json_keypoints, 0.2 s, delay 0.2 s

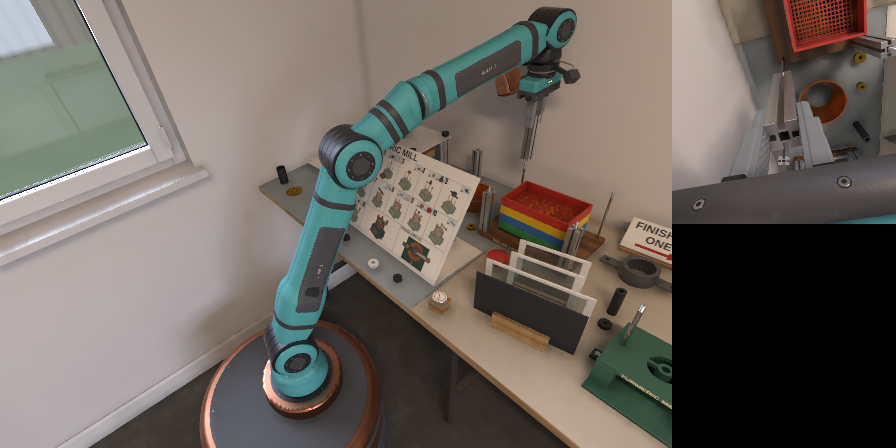R 850 -124 297, 0 0 -100, -100 -8 0, 24. Base. Camera -32 -697 754, 33 73 -60, 85 -51 -15
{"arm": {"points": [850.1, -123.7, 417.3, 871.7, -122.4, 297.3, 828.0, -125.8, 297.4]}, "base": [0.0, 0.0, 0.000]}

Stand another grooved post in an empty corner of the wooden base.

{"arm": {"points": [850.8, -123.7, 404.8, 869.2, -122.3, 284.7, 831.5, -125.6, 284.9]}, "base": [-0.1, -0.2, 0.000]}
